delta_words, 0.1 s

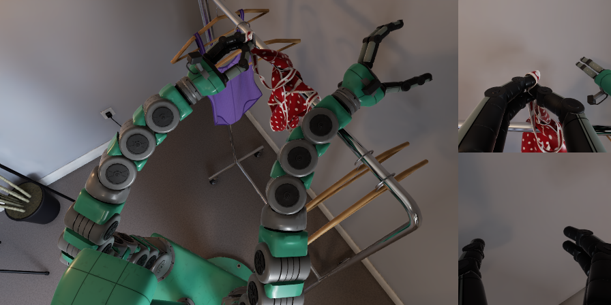R 301 524 479, 77 -26 58, -60 -60 53, 113, tips 0 -81 143, 12 49 147, -12 49 147. L -17 521 521, 80 -18 57, 59 7 -81, 0, tips 0 0 144, 12 -4 147, -12 -2 147. Camera 2202, -10 89 44, 99 11 0

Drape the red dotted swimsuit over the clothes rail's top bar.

R left 8 up 5 near 14 tipaway 1 ccw 1 open 1i500500500m500499499 L left 8 down 13 near 7 ccw 1 tipleft 2t500478486i500521487m500519489
